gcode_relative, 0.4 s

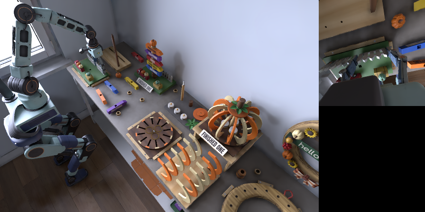R 488 70 61, 0 0 -100, 0 -100 0, 99. Base. Camera 90 -1091 1053, 39 49 -78, 77 -64 -1

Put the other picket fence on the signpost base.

G91 G1 X0.1 Y-0.2 Z-5.5 A0.0 B0.0 C0.0 S87.0
